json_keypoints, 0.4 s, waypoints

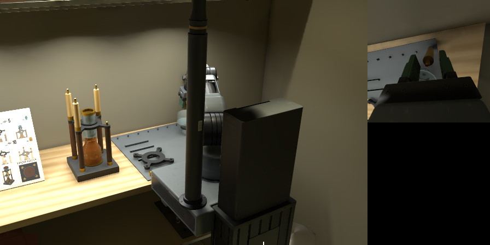R 701 -272 124, 37 -1 -93, -4 -100 0, 44. Base. Camera -929 735 880, 78 -47 -41, -51 -86 2
{"arm": {"points": [655.7, -270.7, 235.2, 702.0, -240.5, 123.9, 699.2, -304.4, 123.8]}, "base": [0.0, 0.0, 0.000]}

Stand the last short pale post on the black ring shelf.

{"arm": {"points": [664.8, -270.3, 211.5, 711.1, -260.4, 100.6, 710.1, -284.4, 100.6]}, "base": [-0.1, 0.0, 0.000]}
